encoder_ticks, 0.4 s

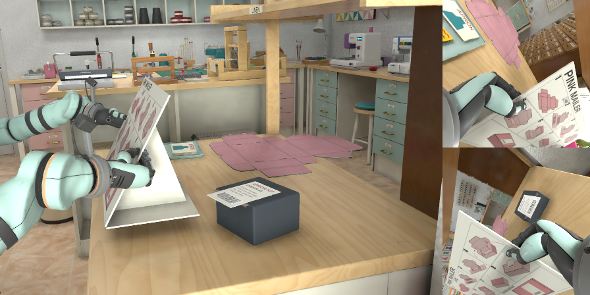R joints 6 38 0 129 66 -44 121, 486 -192 939, 40 90 13, 80 -28 -54, 0, tips 13 29 104, 17 39 104, 3 40 104. L joints 21 43 -8 112 95 -45 98, 531 160 938, 15 -98 13, -84 -6 54, 0, tips 13 -29 103, 18 -38 104, 4 -39 104. Torso joints 191. Base. Camera 338 -920 1142, 37 89 -26, 92 -39 -3
2115,2480,2042,3510,2798,1550,3425,0,13,29,104,17,39,104,3,40,104,2289,2540,1955,3318,3128,1537,3162,0,13,-29,103,18,-38,104,4,-39,104,191,0,0,2048

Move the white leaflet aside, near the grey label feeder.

2224,2566,2046,3498,2906,1499,3478,0,18,60,88,15,17,91,4,33,100,2277,2589,2009,3442,2987,1516,3405,0,17,-58,89,14,-17,91,4,-31,99,190,0,0,2048
